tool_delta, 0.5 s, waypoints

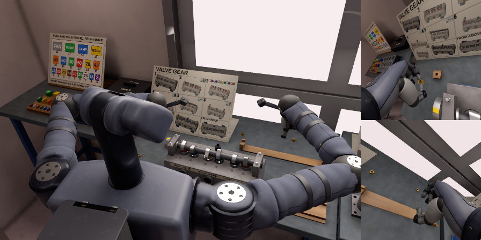R 360 756 922, -1 100 0, 53 1 85, 17, tips 17 25 107, 17 69 108, 6 44 74, -10 40 66, -22 39 60. L -134 726 959, 1 100 0, 22 0 -98, 2, tips 18 -34 106, 19 -58 108, 6 -45 63, -10 -42 56, -22 -42 51. Base. Camera 874, -5 58 81, 100 8 0

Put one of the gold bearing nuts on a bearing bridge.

R484601565499499500497t500502500i500497500r500500500l500500500 L543561483499500514498t501497498i501504498m500500500r500500501l501501501 B500500500
